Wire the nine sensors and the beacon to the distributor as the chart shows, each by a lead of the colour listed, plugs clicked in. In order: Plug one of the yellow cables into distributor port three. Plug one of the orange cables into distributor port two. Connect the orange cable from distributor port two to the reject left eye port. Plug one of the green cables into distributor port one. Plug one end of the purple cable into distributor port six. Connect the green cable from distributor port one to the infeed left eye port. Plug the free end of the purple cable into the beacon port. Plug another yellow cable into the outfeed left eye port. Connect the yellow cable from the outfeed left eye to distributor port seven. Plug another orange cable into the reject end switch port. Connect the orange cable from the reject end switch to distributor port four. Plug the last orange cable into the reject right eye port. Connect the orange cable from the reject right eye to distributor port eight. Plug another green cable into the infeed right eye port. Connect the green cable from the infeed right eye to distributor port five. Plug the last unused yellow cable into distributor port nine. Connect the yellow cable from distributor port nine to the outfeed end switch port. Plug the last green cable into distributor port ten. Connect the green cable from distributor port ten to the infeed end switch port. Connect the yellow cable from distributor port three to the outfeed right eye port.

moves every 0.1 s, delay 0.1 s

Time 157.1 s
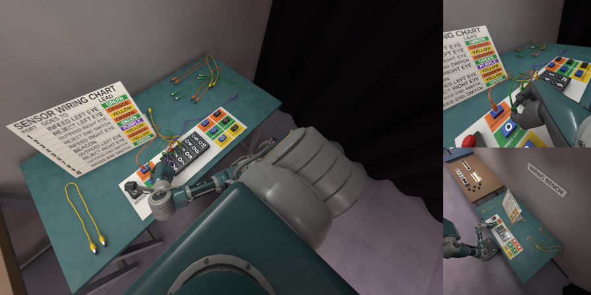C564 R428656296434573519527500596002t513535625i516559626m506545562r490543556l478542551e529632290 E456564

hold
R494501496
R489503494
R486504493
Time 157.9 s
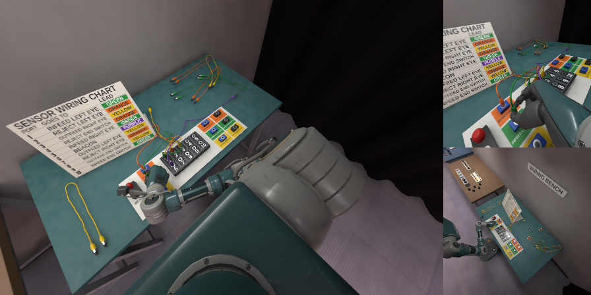C564 R421659293434573519527500596002t513535625i516559626m506545562r490543556l478542551e523633288 E456564

R500509498e500500498
R501505498
hold
hold
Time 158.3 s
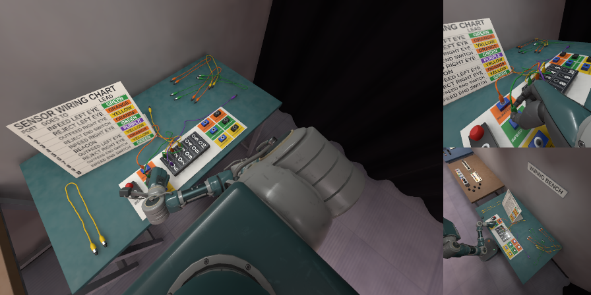C564 R421662293434573519527500596002t513535625i516559626m506545562r490543556l478542551e523633287 E456564

hold
hold
hold
hold
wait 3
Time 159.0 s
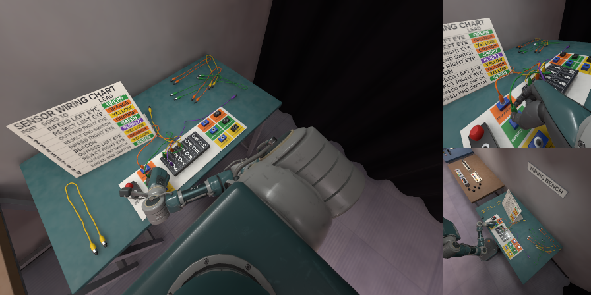C564 R421662293434573519527500596002t513535625i516559626m506545562r490543556l478542551e523633287 E456564

hold
hold
hold
hold
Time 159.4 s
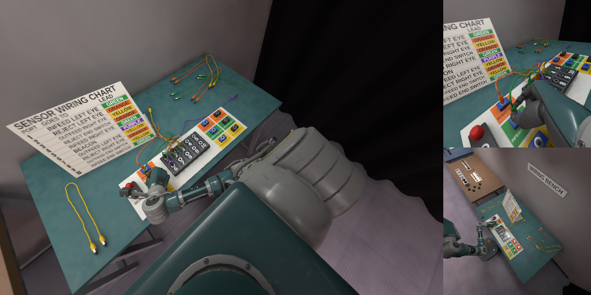C564 R421662293434573519527500596002t513535625i516559626m506545562r490543556l478542551e523633287 E456564

hold
hold
hold
hold
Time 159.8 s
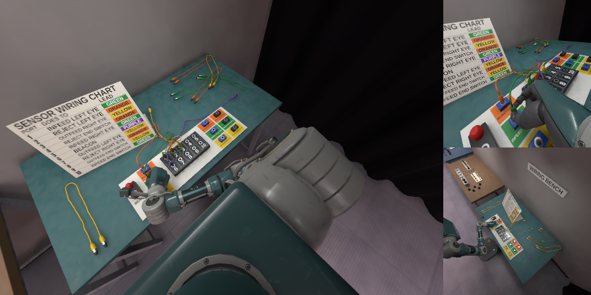C564 R421662293434573519527500596002t513535625i516559626m506545562r490543556l478542551e523633287 E456564

hold
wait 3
R499501499
R499502499
R500503498
